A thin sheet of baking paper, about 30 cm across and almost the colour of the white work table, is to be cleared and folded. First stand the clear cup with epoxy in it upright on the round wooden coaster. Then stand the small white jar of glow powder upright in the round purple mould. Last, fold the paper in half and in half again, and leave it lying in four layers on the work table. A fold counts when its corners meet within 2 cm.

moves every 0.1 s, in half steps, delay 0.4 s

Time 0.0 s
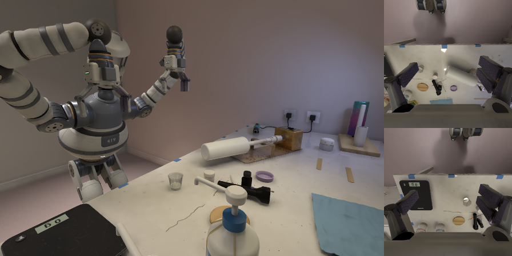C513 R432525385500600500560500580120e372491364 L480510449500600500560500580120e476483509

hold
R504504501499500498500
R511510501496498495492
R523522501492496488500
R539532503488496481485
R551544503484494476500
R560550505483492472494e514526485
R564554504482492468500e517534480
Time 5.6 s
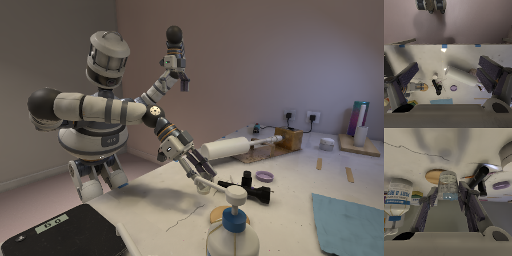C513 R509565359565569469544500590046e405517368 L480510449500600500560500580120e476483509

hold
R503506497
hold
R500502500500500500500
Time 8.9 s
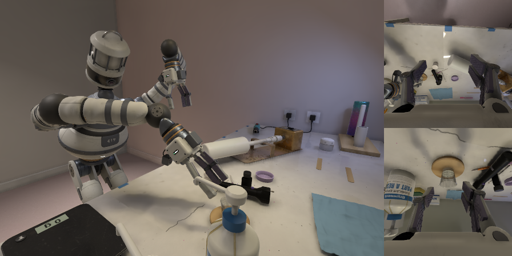C513 R511562351563571470543500590062e408520369 L486525434520597489555498583093e479487506

R439496533521508533496 L531578417478492469490
R439496533521508533500 L533578421478494467500
R440494535520508532500 L532576428478494469500e500538437
R440494535520508532500 L531574443483496478500
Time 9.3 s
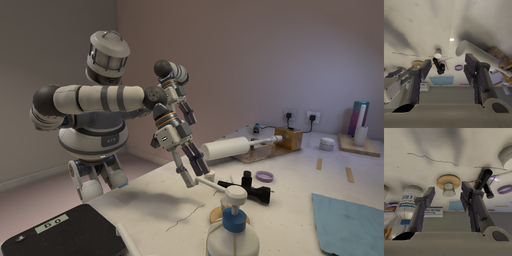C513 R499560357545586477549498587058e406515369 L493541417542588478550497586074e483492497

R439494533520508532496 L528566456490498488500
R443492532518508532500 L524550474
R449494530517506530500 L515532487
R461496524513504523500e508506506 L507516496
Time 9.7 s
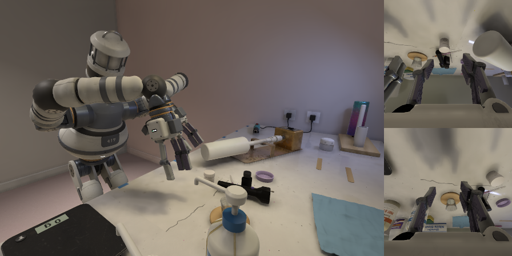C513 R487559363525596486554498584054e405511370 L500557402561574470545499589064e483498484

R474498516508504514500
R487500506504502507500
hold
R501500502
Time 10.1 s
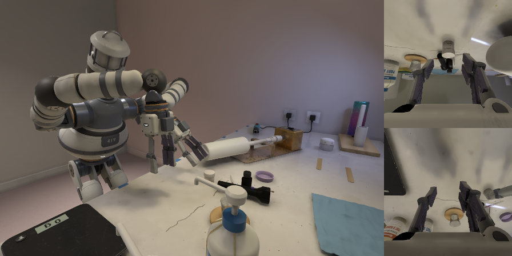C513 R476558369504600497559500581050e406509372 L504566397563571469545500589064e483505478

hold
hold
L506504498
L513512494
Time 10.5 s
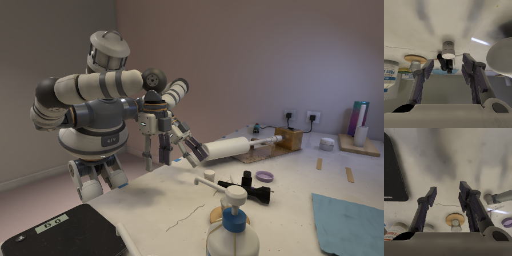C513 R473558370500600500559500580050e406510372 L504567397563571468545500589064e483505478

L520524490
L527532486
L531536484
L531534484
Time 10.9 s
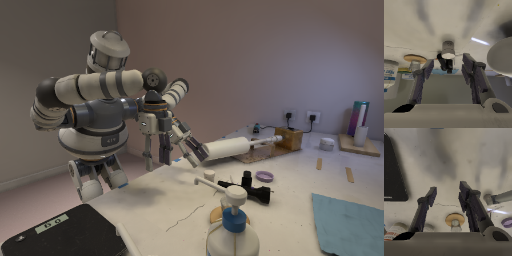C513 R473558370500600500559500580050e406510372 L505567397563571468545500589063e484505478

L524526489
L517518493
L507508496
hold
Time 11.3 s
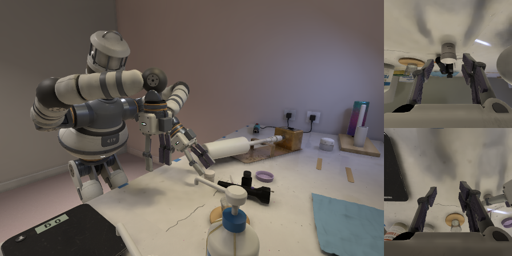C513 R473558370500600500559500580050e406510372 L510574394563571469545500589064e484509475

L500500500
L500500500500500500473
hold
hold
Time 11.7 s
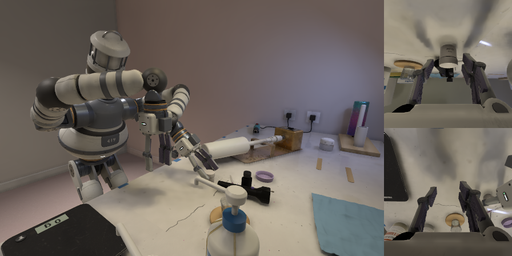C513 R473558370500600500559500580050e406510372 L513577393563571468545500589064e484512474

hold
hold
hold
hold
hold
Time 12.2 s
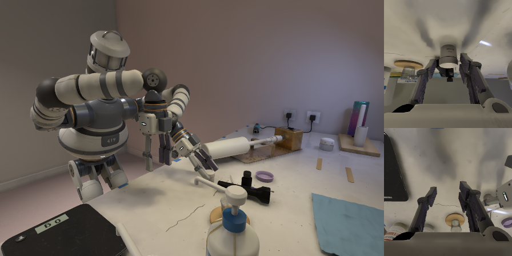C513 R473558370500600500559500580050e406510372 L513577393563571468545500589042e484512474

L502488499
L504474501e503494510
L511450501
L520432504
L545420505500498500500
L572428510500496500500
L596454513498494499500
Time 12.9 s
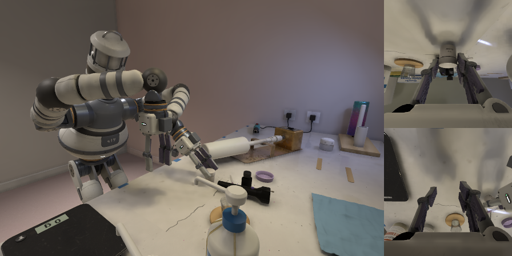C513 R473558370500600500559500580050e406510372 L514574393563571468545500589040e485512474

L609478515498494499500e514522506
L615494515499494498500e513534500
L617500515499494498500e508540485
L615510515499494496500
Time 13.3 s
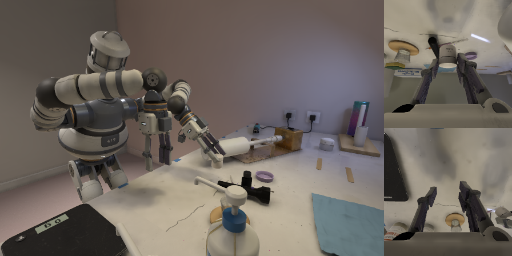C513 R473558370500600500559500580050e406510372 L522560394563571470544500590040e484507478

L609520515499494496500
L589536513
L563552508
L537550504
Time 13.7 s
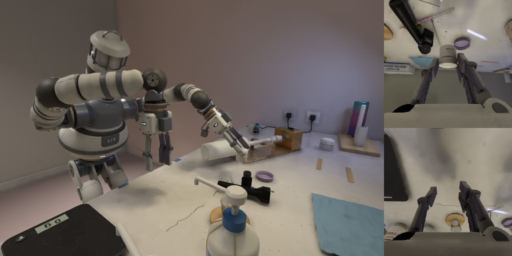C513 R473558370500600500559500580050e406510372 L545557397564572472540500592040e486512477

L516536499499498498500
L504518499
hold
hold
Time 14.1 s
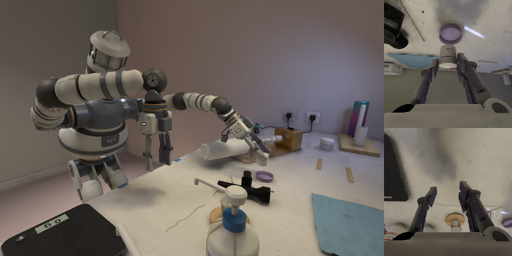C513 R473558370500600500559500580050e406510372 L563564400565571473538501593040e485524469

hold
L498508501
L498516501
L498524501
